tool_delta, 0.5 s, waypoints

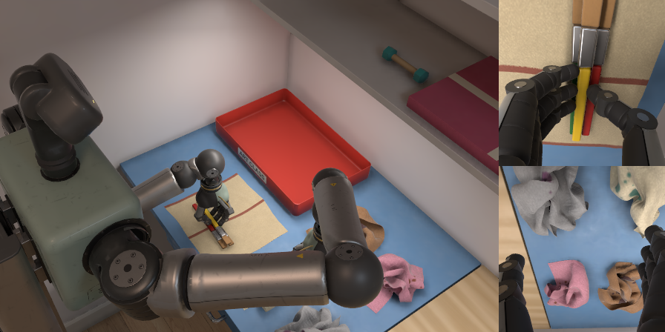R 175 1172 760, 0 100 0, -59 0 81, 126, tips 0 -75 145, 23 74 147, 0 74 147, -23 74 147. L -100 1319 1037, -1 100 0, -84 -1 -54, 9, tips 0 14 145, 23 -12 146, 0 -12 146, -23 -13 146. Base. Camera 1349, 0 73 69, 100 -1 0

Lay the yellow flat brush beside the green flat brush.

R500501500500500500500 L500500500500501501504t500502500i500498500m500499500r500499500 B500500500
